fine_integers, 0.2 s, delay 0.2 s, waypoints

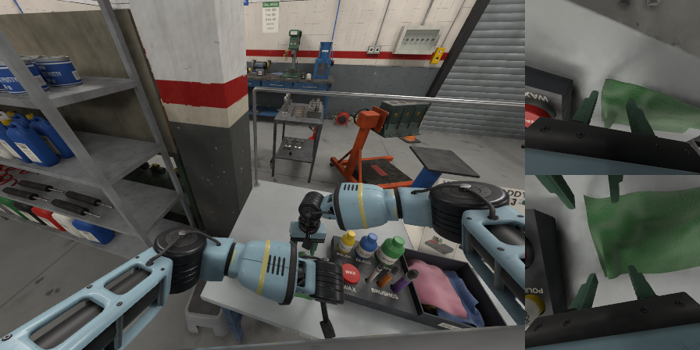R 419 -170 847, -14 3 -99, 11 99 1, 55. L 298 -157 849, 27 -5 -96, 22 98 1, 50. Base. Camera 95 -5 1456, 79 -4 -62, -5 -100 0
41864,-16961,84718,-1677,-29898,-344,5468,29791,-15732,84903,3165,28449,-273,5040,0,0,0

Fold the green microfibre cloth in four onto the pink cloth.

41220,-16860,82722,-1654,-29808,-603,5468,29346,-15942,82850,3891,28188,-363,5040,25,-51,0
